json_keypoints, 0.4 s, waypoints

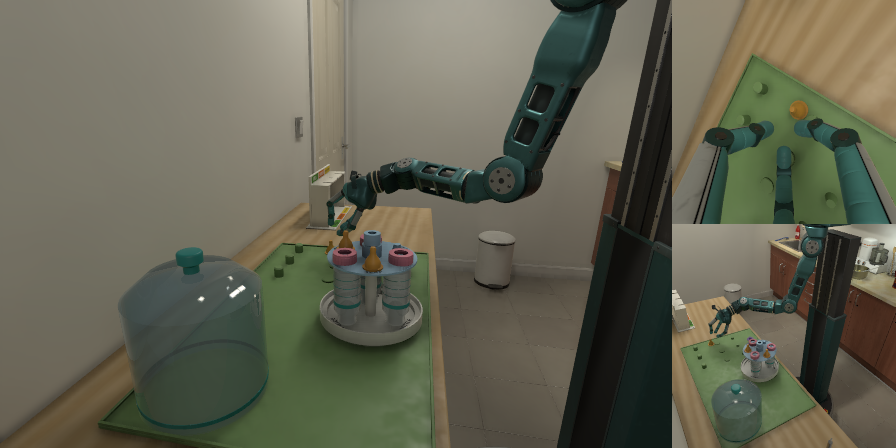R 528 -260 99, 53 -13 -84, -84 3 -54, 29, tips 0 -23 152, 20 11 153, -20 11 152. Base. Camera 383 749 421, 14 -94 -30, -99 -15 -1
{"arm": {"points": [464.1, -244.4, 199.8, 548.4, -260.5, 112.4, 507.1, -258.9, 86.1], "thumb": [0.0, -22.8, 152.2], "index": [19.8, 11.5, 152.8], "middle": [-19.7, 11.4, 152.3]}, "base": [0.0, 0.0, 0.000]}

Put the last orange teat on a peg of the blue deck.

{"arm": {"points": [465.1, -286.3, 180.0, 553.2, -302.4, 96.5, 513.8, -295.3, 68.0], "thumb": [0.0, -22.9, 152.2], "index": [19.7, 11.8, 152.7], "middle": [-19.9, 11.3, 152.2]}, "base": [0.2, 0.0, 0.000]}
